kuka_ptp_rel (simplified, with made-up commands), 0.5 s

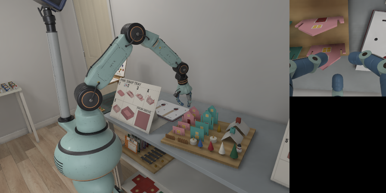R joints 16 36 95 9 33 -88, 558 -144 138, 20 1 -98, 41 91 9, 35, tips 0 -25 146, 23 13 146, -22 12 146. Torso joints 306. Base. Camera -400 -899 701, 59 72 -38, 74 -66 -10

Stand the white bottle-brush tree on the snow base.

PTP_REL {A1 11.51, A2 0.53, A3 -1.03, A4 1.26, A5 4.86, A6 -13.39}
GRIP(36.0)
